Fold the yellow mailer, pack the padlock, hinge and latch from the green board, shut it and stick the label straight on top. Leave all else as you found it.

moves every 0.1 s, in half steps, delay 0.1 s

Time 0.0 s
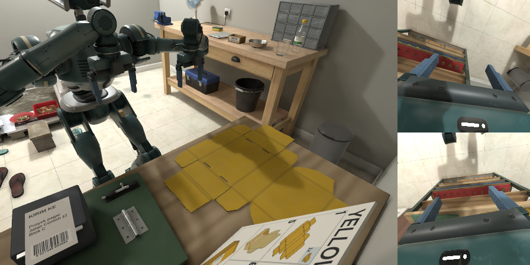C536 R439579405500600499570500572110e380557370 L496591466501600499570500571110e507569534

hold
R500496500 L500496500
R500484500e500484500 L500484500e500484500
R500470500e500468500 L500470500e500468500
R500456500e500458500 L500458500e500458500
R500448500e502454502 L500450500e500456498
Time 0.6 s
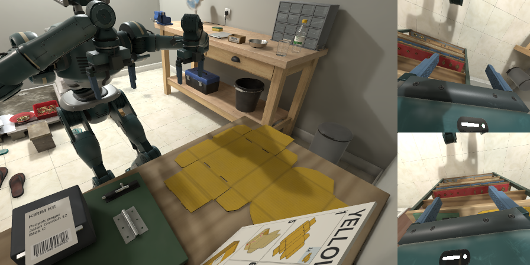C536 R439573405500600499570500572110e381551371 L496585466501600500570500571110e507564533

R500452500e502456502 L500450500e500458496
R500462500e500462500 L500460500e500462500
R500464500e500462500 L500464500e500462500
R500462500e500462500 L500464500e500462500
R500462500e500462500 L500462500e500462500
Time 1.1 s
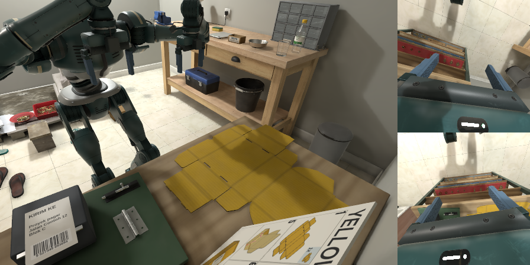C536 R439562405500600499570500572110e381543371 L496575466501600499570500571110e507555533

R500464500e500462500 L500462500e500462500
R500464500e500462500 L500462500e500462500
R500462500e500462500 L500464500e500462500
R500464500e500464500 L500464500e500462500
R500472500e500468498 L500472500e500466502
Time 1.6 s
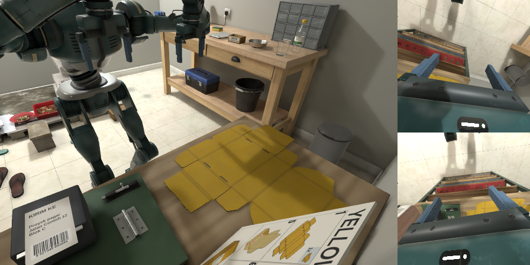C536 R439552405500600499570500572110e381532371 L496565466501600500570500571110e507545533

R500484500e498478498 L500484500e500478504
hold
hold
hold
hold
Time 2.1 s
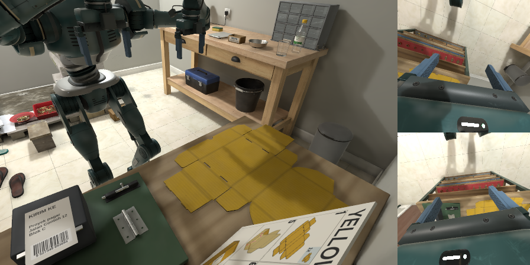C536 R439549405500600499570500572110e380528370 L496562466501600500570500571110e507540534

hold
B503502499
B512506497
B523512494
B533517492
B542522490
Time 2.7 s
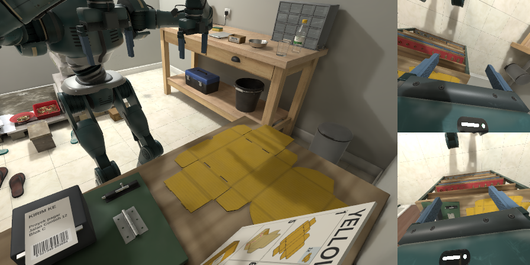C536 R443549403500600499570500571110e384528369 L500561464501600499571500571110e512540531

B550525488
B555528486
B558529486
B559530486
B558529486
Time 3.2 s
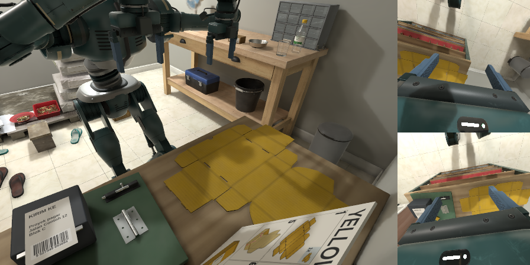C536 R468549391500600499573500568110e407528360 L528562449501600499574500568110e542540516

B555528486
B549525487
B542522489
B534517492
B524512494
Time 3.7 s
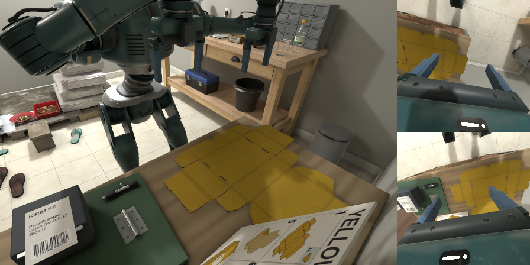C536 R494549376500600499577500564110e434528348 L557562431500600500577500564110e577540496

B513507497
hold
hold
hold
hold
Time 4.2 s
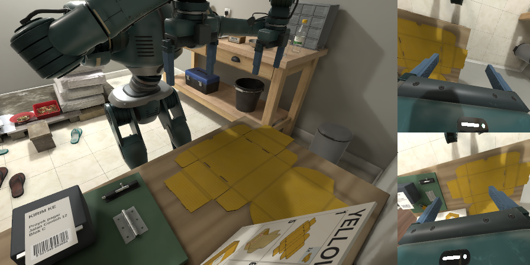C536 R498549374500600499577500563110e437528346 L562562428501600499578500563110e581540494

hold
hold
hold
R510522508500524498500e492484500 L500500500500500500486
R520544515500550498500e488466502 L500500500500500500472
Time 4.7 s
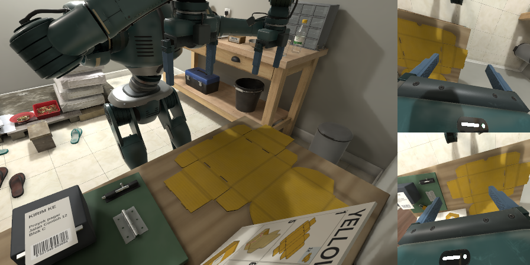C536 R499550374500600499578500562110e436528346 L562562428501600499578500563110e581540494

R522552517500560498500e490462504
R522552517500560496500e500480504 L500500500500500500469
R522552517500560496500e510504502
R522552517500560496500e516514502 L500500500500500500473
R522552517500560496500e518512504
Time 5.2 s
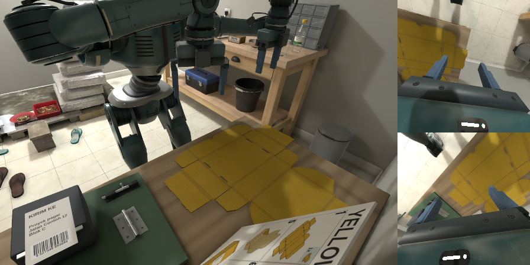C536 R505564379502600498599498512110e436522347 L562562428501600499578500563068e581540494

R522552517500560496500 L500500500500500500477
R522552517500560496500
R522552517500560496500 L500500500500500500480
R522554517500560498500 L500500500
R522554517500560498500 L500500500500500500480
